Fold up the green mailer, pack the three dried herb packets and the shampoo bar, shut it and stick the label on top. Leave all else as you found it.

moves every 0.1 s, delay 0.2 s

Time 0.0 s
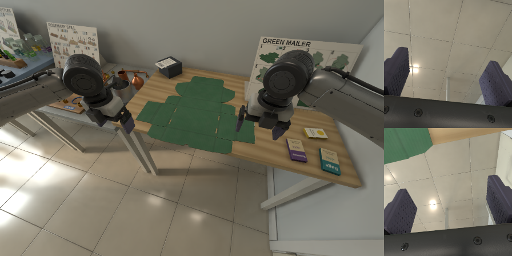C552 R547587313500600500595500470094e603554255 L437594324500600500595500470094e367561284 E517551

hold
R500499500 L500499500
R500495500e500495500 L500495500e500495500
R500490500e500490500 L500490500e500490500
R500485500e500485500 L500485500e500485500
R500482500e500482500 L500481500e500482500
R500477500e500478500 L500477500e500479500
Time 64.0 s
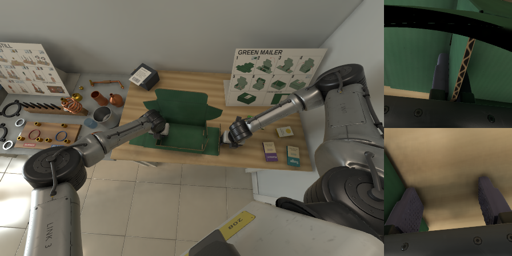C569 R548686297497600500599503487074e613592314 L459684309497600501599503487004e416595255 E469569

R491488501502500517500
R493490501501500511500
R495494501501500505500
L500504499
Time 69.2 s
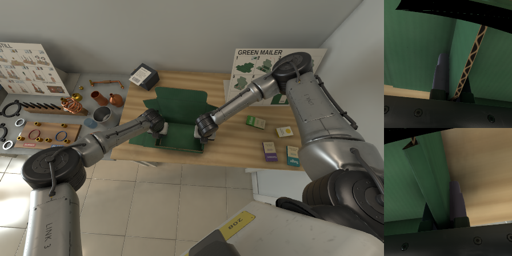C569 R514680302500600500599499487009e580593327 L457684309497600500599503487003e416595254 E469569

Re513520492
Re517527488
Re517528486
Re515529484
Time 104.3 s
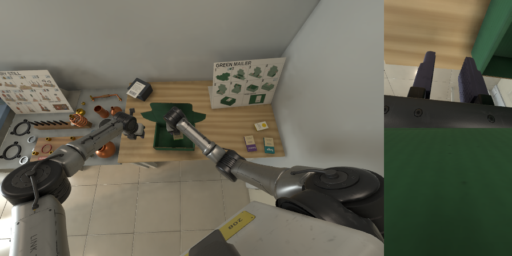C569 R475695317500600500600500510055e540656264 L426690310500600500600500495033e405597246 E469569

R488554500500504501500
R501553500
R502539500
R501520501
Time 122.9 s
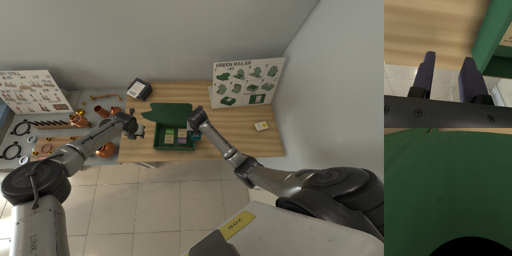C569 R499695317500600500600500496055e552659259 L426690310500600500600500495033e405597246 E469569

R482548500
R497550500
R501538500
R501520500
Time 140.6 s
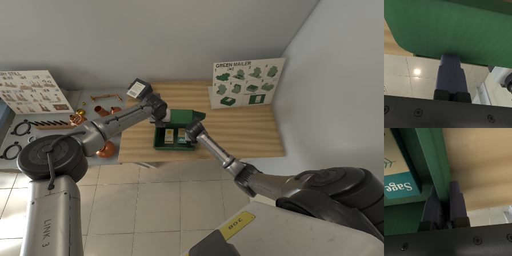C569 R502709307500600500600500497009e560662249 L463672320500600500600500497000e423589260 E469569

L499484481e481481495
L498473479e478473494
L499469486e483474495
L500468497e492479499
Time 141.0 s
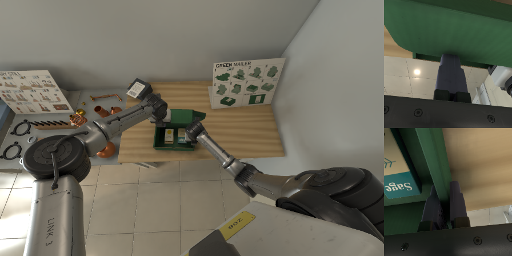C569 R502708307500600500600500496009e560662249 L463669317500600500600500497000e418583259 E469569

L501472506e498485501
L501482506e501491502
L500494502e501496501
hold
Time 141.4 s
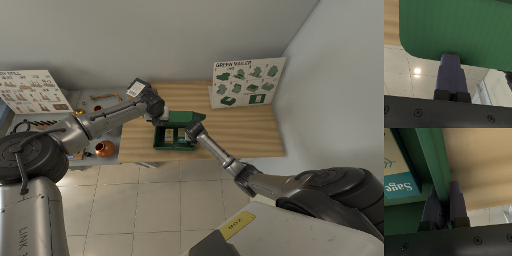C569 R502708307500600500600500496009e560662249 L463656317500600500600500497000e416576259 E469569

hold
hold
hold
R500484499500500502540 L508499520500501500540
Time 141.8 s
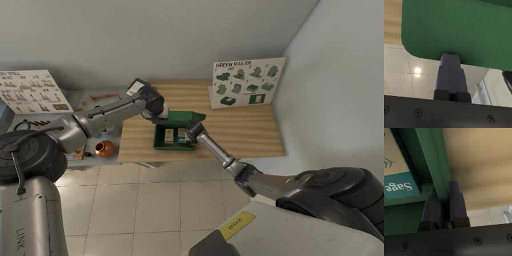C569 R502708307500600500600500497009e560662249 L463656317500600500600500497000e416576259 E469569

R502469498500500504540 L516499538500501500540
R515464501501499505540 L522504544500500500540
R529469501501499506540 L520512537500500500540
R542478500501500508540 L513519523501500500540
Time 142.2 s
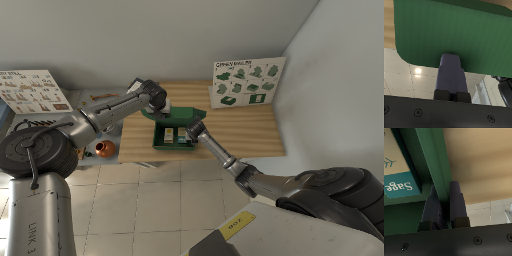C569 R503702307497600500600503496009e560662248 L466655324500600500600500496000e423578262 E469569

R551488500501500508537 L507521508501500500537
R553494501500500507500 L501516495
R549495503500500505500 L499509487e490498498
R530496504501500504500 L497506477
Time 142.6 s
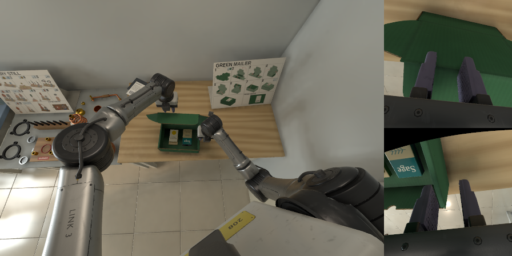C569 R519692307488599501599512496035e574662243 L472662335500600500600500496035e437586266 E469569

R510497503 L497509467
R499497503500500501500 L496515459
R498496505 L497521457
R499495506500500501500 L498529458e480507489
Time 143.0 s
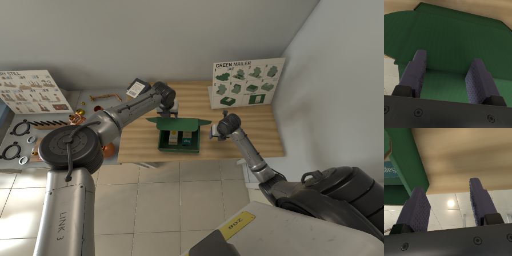C569 R532691308482598501598518497054e584660240 L472664326500600500600500496054e430584264 E469569

R499495506 L498536461e487512491
R500495507500500501500 L499540467
R499495507 L499535474
R498495506500500502500 L499511492
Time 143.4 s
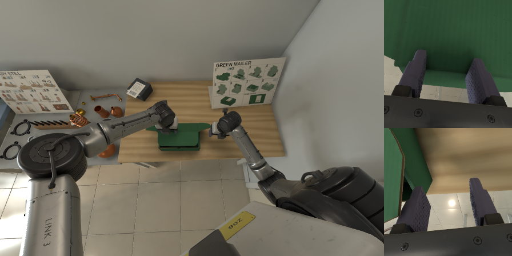C569 R532689310481598501598519497054e584660242 L471675309500600500600500497054e421586260 E469569

R498495506 L500483511
R498495507500500501500 L500467527
R499496506500500501500 L498466532
R499496505500500502500 L480473523500500498500e493484499
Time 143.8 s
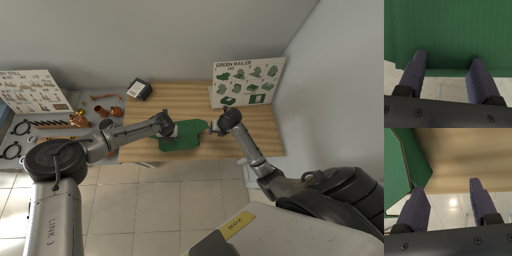C569 R531686313479598501598521497054e583661246 L470678306500600500600500496054e420588259 E469569

R499495505 L459480511500500495500e473487486
R497495506 L444484504500500494500e465491481
R498496506500500501500 L444487504499500494500
R500496506 L446495506500500494500
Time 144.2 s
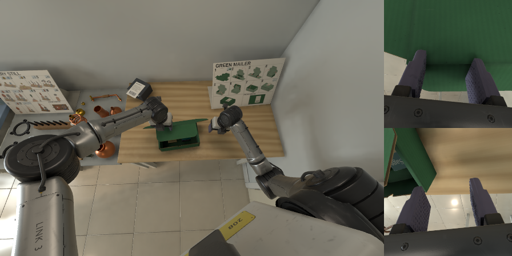C569 R531685316477597501597523497054e582661248 L459667315505600500600496496054e412583255 E469569

R499495506500500502500 L446504507500500494500
R498496505 L446512506500500494500
R499496506500500501500 L448515508500500494500
R499495506500500501500 L453521511500500493500
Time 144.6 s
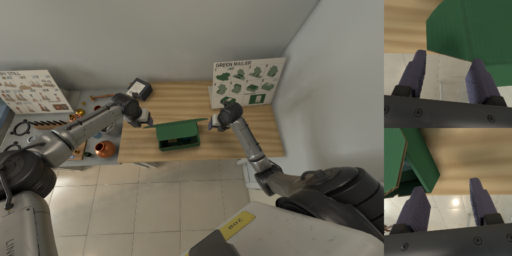C569 R530682318474597501597526497054e581660250 L436666317513599499599487496054e403586248 E469569

R499495506 L463526515500500493500
R499497505500500501500 L482528516500500493500
R500498503 L499524514500500494500
R500498501 L505515509
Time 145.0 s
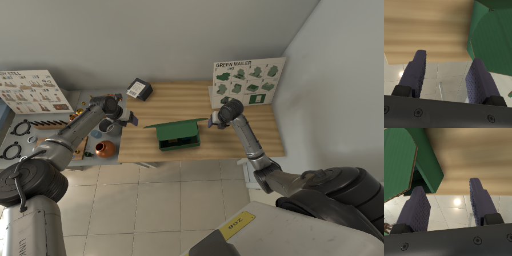C569 R530681320473596501596527497054e581660252 L419674322522597499597478496054e406595248 E469569

hold
R499500500
hold
hold
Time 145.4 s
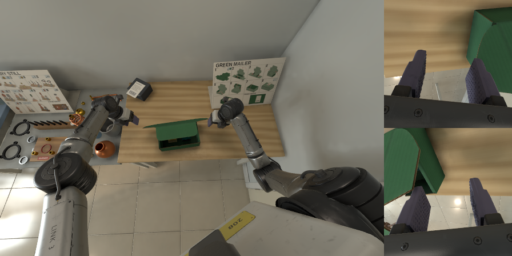C569 R529680321473596501596527497054e580660253 L419680325528596499596472496054e417602252 E469569

L501500500
R505500502500495500500 L502500498500498500500
R513500505500486500500 L505500493500495500500
R517500511500484500500 L507500488500492500500e475491486
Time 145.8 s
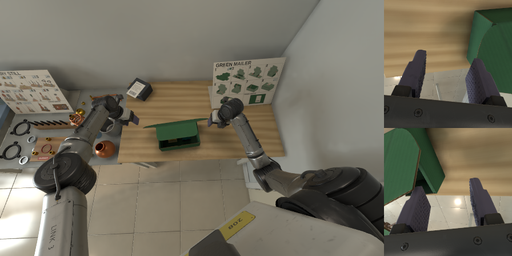C569 R529680321473596501596527497054e580660253 L419680325527596499596473496054e416602252 E469569

R511501516500491500500 L509500485500490500500e474489484
R502502520 L508500485500491500500
R494501524 L507501488500493500500
R491501520500500500500 L507501493500495499500
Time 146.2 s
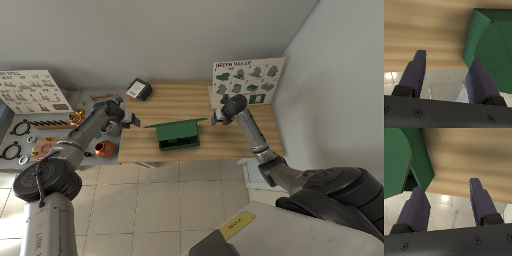C569 R535680325473596497595527513054e586658258 L422680321527596502596473506054e408599247 E469569

R490500510 L507500498
R492500501 L506500500
R494500498 L506500500
R496502497 L505501498
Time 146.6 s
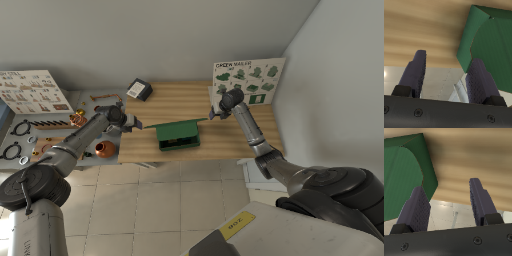C569 R532681333473596496595527514054e582657265 L424681318527596504595472514054e403598244 E469569

R498505493 L504504494
R498507489 L506507491
R496508488 L508508489
R494506489 L510507491
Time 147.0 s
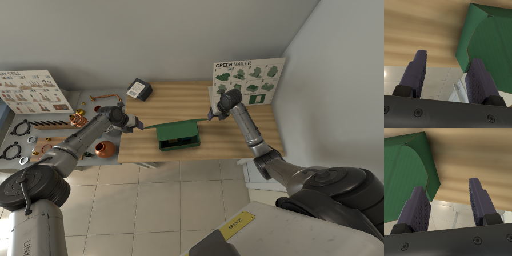C569 R530681332473596497595527513053e582657264 L426681317527596504595472514053e403598243 E469569

R491503491 L512503494
R487501490 L516501496
R484500489 L520500495
R482502486 L522502493e501496503
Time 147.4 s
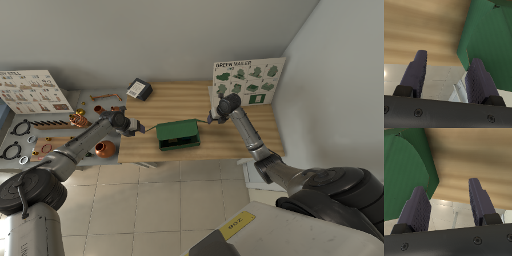C569 R528684327473596497595527514053e581658260 L429683313527596504595473514053e401599241 E469569

R480504486 L523504493500500500500e502497503
R479503488 L524503496e504499504
R479502491 L524503498e506501506
R482502494 L520502500
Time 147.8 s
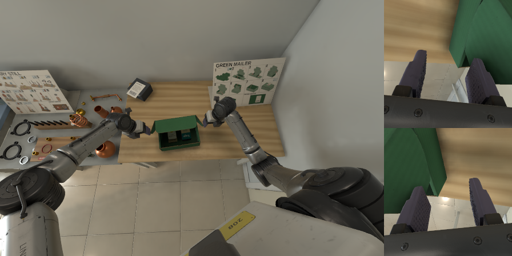C569 R522684323473596496595527514054e578659258 L436684310527596504595473514053e401598242 E469569

R486502496 L515502500
R492505495 L509505498
R497510493 L505510494
R500515490 L503515491
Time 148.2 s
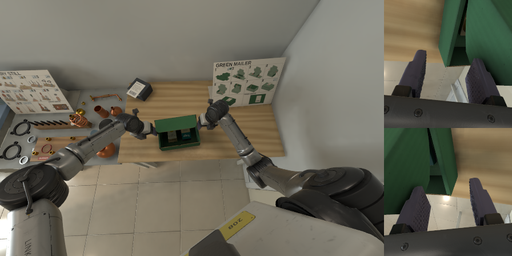C569 R515685320473596497595527513054e574660257 L444685310527596504595473514054e403598244 E469569

R501518489 L502518490
R505515492 L497515491
R512505498 L489505494
R519493504500500498500 L481493498500500502500
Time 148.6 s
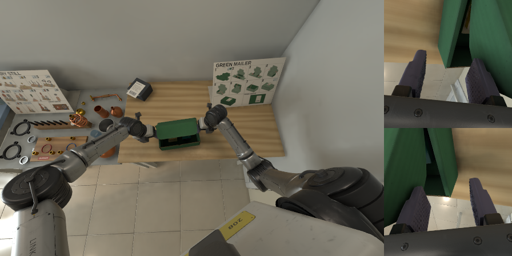C569 R514690316473596497595527513054e574661253 L446690306527596504595472514054e404601243 E469569

R525482507501500495500 L474483499499500506500e488479497
R523482506501500494500 L476482499499500507500
R512491503500500496500 L487489499
hold
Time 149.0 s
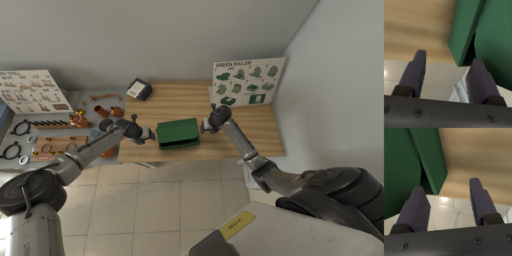C569 R522688317476597497596524514054e579660253 L438689305524597504596476514054e400598241 E469569

hold
R500500500
hold
hold
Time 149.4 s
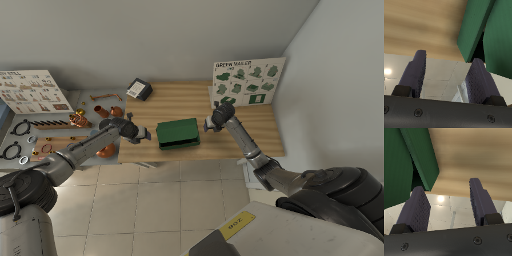C569 R525686317479598497597521514054e581660254 L435686304520598503597479514054e399595241 E469569

R500500500e516494511
Re530488522
Re535484528
Re533482529
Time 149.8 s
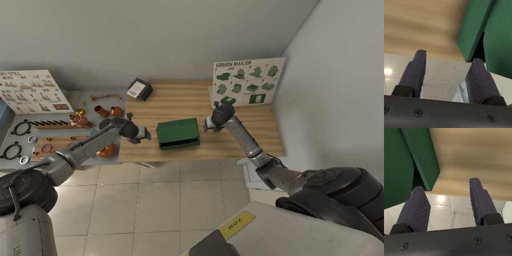C569 R525686317480598497597521514054e583659256 L435686304520598503597479514054e399595241 E469569

Re531479531
Re528477531
Re525475531
Re522474532
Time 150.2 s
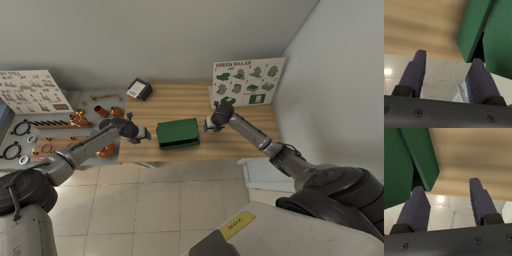C569 R525686317480598497597520514054e600649271 L435686304521598503597479514054e399595241 E469569

Re519473531
Re516472530
Re512471530
Re509472529
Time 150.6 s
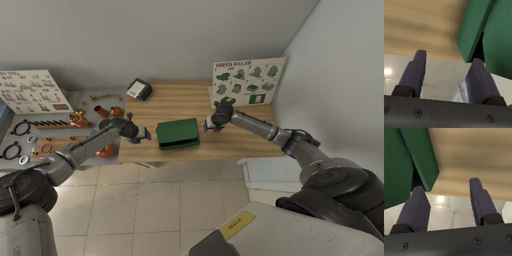C569 R525686317480598497597520514054e606641281 L435686304520598503597479514054e399595241 E469569

Re507474525
hold
hold
Re501498502
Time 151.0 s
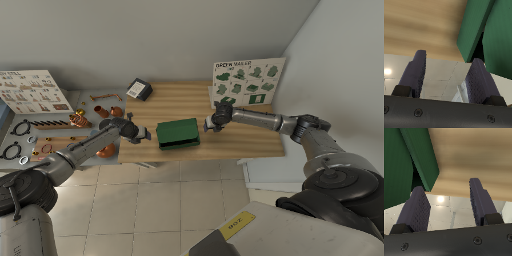C569 R525686317480598497597520514054e611630292 L435686304520598503597479514054e399596241 E469569

hold
hold
hold
R499500499500499500500 L499500499 B501499499
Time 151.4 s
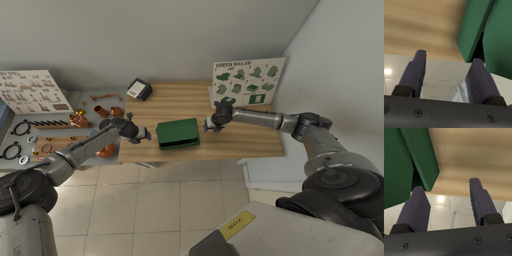C569 R525686317479598497597521514054e611628294 L435686304521598503597479514054e399595241 E469569

R498500498 L498500497 B501499498
R497500497 L497500495500499500500 B503499496
R495500495500499500500 L495500491 B504498494
R493500495500498500500 L494500490500498500500 B505497492
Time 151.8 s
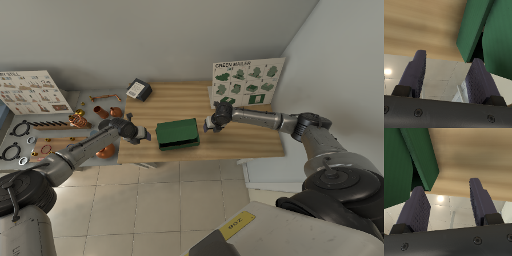C569 R524686317479598497597521514054e611628294 L435686304521598503597479514054e398595240 E469569

R493499495500498500500 L495500489500498500500 B505497491
R491500492500498500500 L492500486500498500500 B506496489
R491500491500498500500 L492500483500498500500 B508496488
R491500491500497500500 L493501482500497500500 B509496487
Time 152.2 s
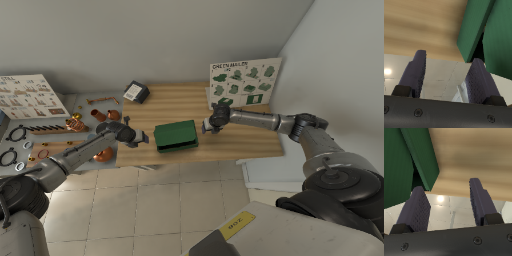C569 R521686315479598496596521517054e609629294 L432686299520598504596479517054e395594236 E469569

R488500490500497500500 L491500481500497500500 B509495485
R489500487500497500500 L491500478499497500500 B510495484
R489500486500496500500 L491500476499496500500e487492484 B512495483
R486500487500496500500 L489500475500496500500 B513494482
